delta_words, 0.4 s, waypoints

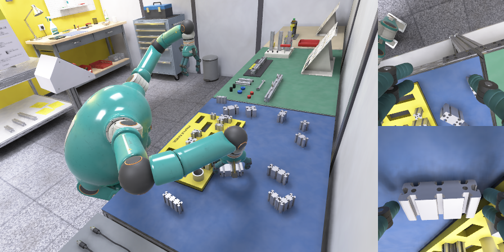R 97 624 640, 1 91 41, -100 0 2, 102, tips 0 -60 146, 12 58 147, -12 59 146. L -32 445 1251, 0 100 0, 78 1 63, 67, tips 0 43 145, 12 -41 147, -12 -41 147. Base. Camera 655, -6 55 84, 99 11 0

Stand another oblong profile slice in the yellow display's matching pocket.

R down 1 tipaway 0 close 29t500512500i500493500m500492501 L right 0 open 1t500501500i500500500m500499500 B500500500
